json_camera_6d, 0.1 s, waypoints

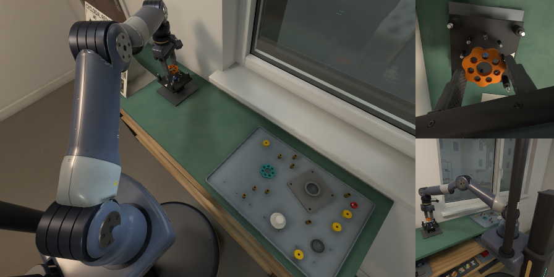R -160 -307 842, 7 52 85, -37 81 -46, 56. Base. Camera 691, -7 -51 -86
{"arm": {"position": [-0.160, -0.307, 0.842], "rotation": [0.928, 0.278, -0.248, -0.365, 0.810, -0.459], "gripper": 0.056}, "base": [0.000, 0.000, 0.000]}

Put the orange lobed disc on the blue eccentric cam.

{"arm": {"position": [-0.159, -0.305, 0.847], "rotation": [0.929, 0.277, -0.246, -0.363, 0.812, -0.458], "gripper": 0.046}, "base": [0.000, -0.001, 0.000]}
